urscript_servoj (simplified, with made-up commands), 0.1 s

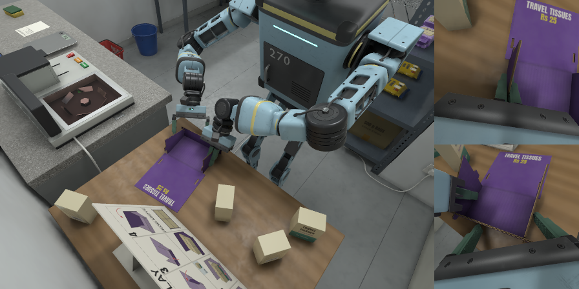R joints 52 43 -53 115 -138 55 13, 497 -121 908, 53 49 -70, 70 -71 3, 110. L joints 102 8 -110 93 -126 77 109, 514 9 898, 49 11 -86, 23 -97 1, 2. Torso joints 480. Base. Camera 864 370 1644, -45 -42 -79, -72 70 3
right: servoj([0.9022, 0.7563, -0.9286, 2.0095, -2.4001, 0.9553, 0.2342])
right: rq_move(0)
left: servoj([1.7787, 0.1419, -1.9161, 1.6201, -2.2065, 1.3459, 1.8986])
left: rq_move(249)
set_torso([0.480])
set_base([0.000, 0.000, 0.0000])

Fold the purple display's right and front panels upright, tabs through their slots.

right: servoj([0.9021, 0.7375, -0.9235, 1.9958, -2.4425, 0.9613, 0.2622])
left: servoj([1.7712, 0.1420, -1.9281, 1.6238, -2.2149, 1.3289, 1.8836])
left: rq_move(254)
set_base([0.000, 0.000, -0.0003])
